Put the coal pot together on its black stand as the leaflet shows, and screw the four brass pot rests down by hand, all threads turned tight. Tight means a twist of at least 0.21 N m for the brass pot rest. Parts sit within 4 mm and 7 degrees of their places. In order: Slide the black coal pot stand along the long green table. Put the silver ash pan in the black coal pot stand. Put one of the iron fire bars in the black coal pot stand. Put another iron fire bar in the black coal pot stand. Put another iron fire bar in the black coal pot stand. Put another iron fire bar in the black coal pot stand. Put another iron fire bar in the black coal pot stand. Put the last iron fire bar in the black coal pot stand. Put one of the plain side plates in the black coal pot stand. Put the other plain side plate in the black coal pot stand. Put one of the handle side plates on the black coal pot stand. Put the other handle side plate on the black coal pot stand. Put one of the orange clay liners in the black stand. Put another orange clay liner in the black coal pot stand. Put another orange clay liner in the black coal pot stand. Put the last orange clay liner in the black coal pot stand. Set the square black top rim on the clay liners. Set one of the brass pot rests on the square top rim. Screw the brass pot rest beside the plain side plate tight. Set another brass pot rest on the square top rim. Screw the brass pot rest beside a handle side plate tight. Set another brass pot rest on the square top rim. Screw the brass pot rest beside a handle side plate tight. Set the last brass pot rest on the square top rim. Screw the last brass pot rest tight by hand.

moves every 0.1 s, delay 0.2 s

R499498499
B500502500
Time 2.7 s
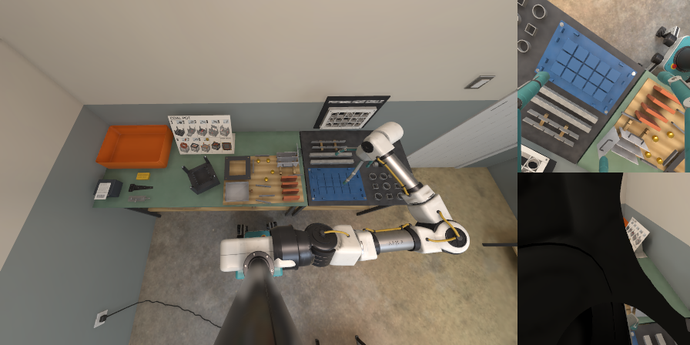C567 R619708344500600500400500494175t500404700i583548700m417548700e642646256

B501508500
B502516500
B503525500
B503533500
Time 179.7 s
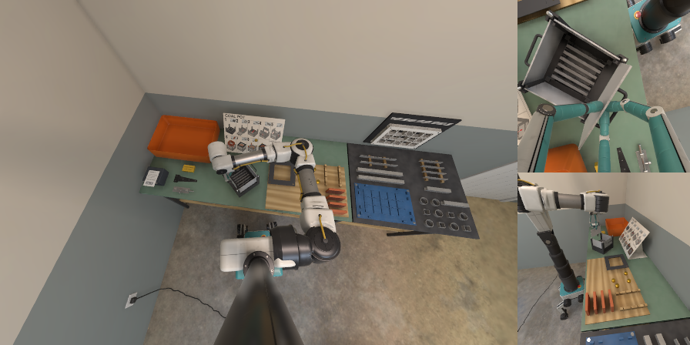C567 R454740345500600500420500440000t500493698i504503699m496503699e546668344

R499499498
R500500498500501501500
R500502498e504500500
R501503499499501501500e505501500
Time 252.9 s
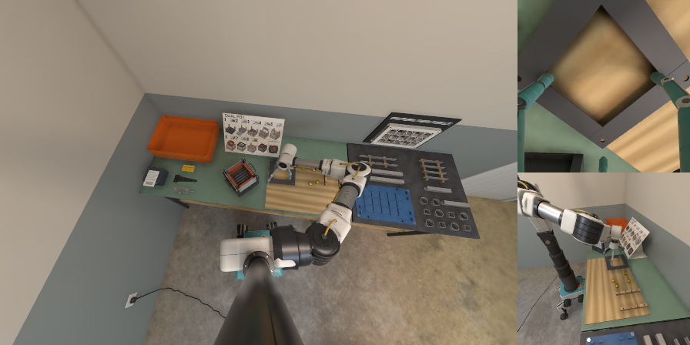C567 R533788365488599490515492401172t500409702i578541703m416548699e608678320

Rt500484494i516517491
Rt500483493i517518490
R500496499i518520489
R500490499t500482492i519521488
R499476500t500481492i521523487
R497457499i522525487
R491442497501498499500t500480492i523526486e508473501
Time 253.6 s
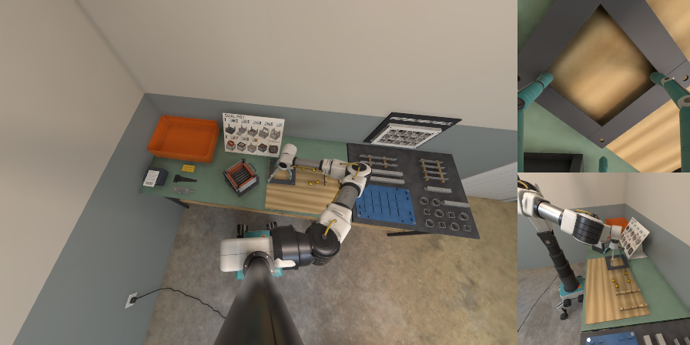C567 R534787364487599490515492402172t500408701i578540702m416548699e608677319

R483433495501495499500t500479491i524527485e504469505
R471432491500491499500t500478491i524529484
R460435488500487499500i525530483
R451441485500484499500t500477490i526531482
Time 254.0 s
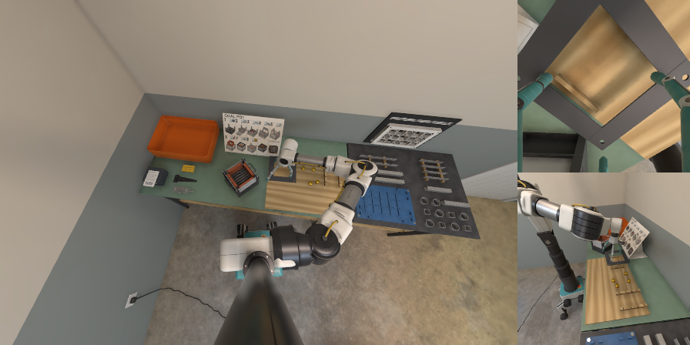C567 R530769364487599490518492402172t500408701i578540702m416548699e609668320

R444448483500482499500t500476490i527532481
R439456481500480499500i528534481
R435463480500479499500t500475490i529535480e455485530
R433470479500478499500t500475489i530536479e449485530
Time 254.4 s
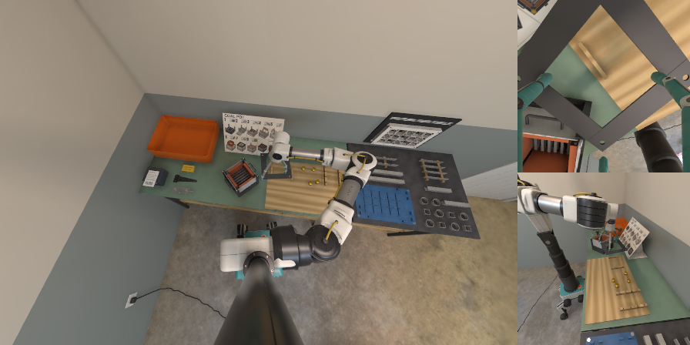C567 R515751359490599487535492407172t500408701i578541702m416548699e600662328

R431476479501477499500i530536478
R430484478501477499500i530537477
R428492478501477500500i530537476
R433504479501479500500t500472489i531538475
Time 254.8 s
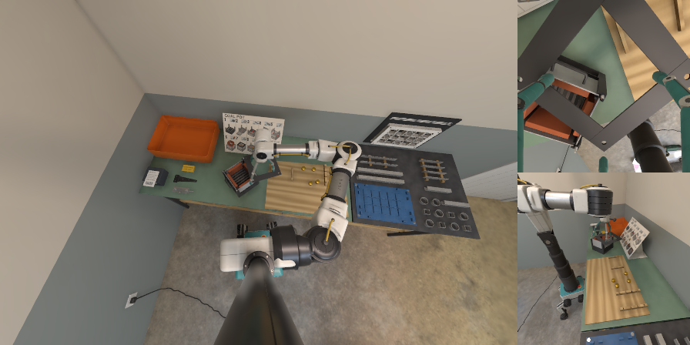C567 R494743353494599485557491418172t500411702i580542702m416548699e582659338

R441517481501481500500i531538475
R456524485501486500500i531539475e456514507
R473524490501491500500
R487518495i531539475
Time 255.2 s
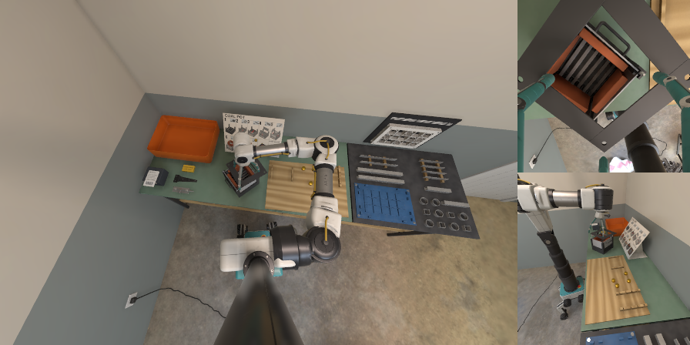C567 R474745347498599484575491434172t500411702i580543702m416548699e563662343

R495509498
Ri531539475
hold
hold
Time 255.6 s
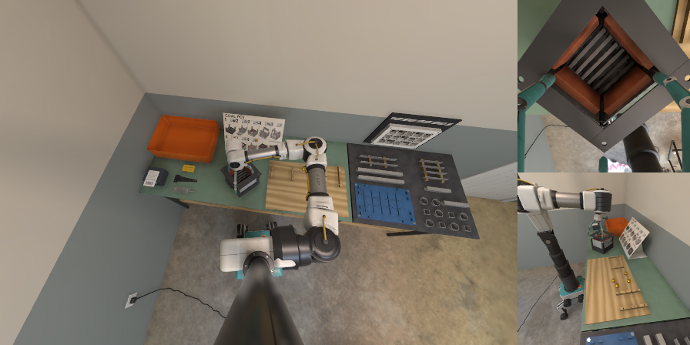C567 R469751345499599484578491439171t500411702i579544702m416548699e560665344

hold
R499498498
R499499498i531539475
R498500498502500500500
R498501498503500501500
R498502498504501501500
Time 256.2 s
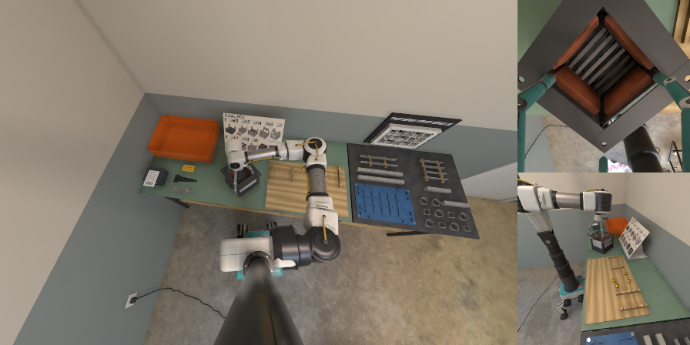C567 R469752345499599484578491438171t500412703i579545702m416548699e560665344

R498502498
R498502498504501500500
R498502498
R498503498503500501500
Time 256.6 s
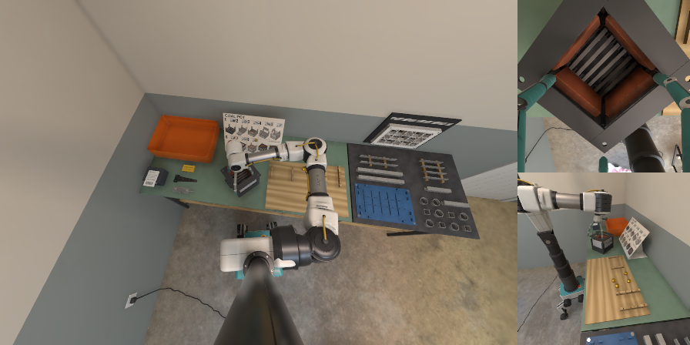C567 R469753345498599487578494437171t500412703i579545702m416548699e560666343

R498503498503500501500i530539475
R498504499
R499504499
R499505499
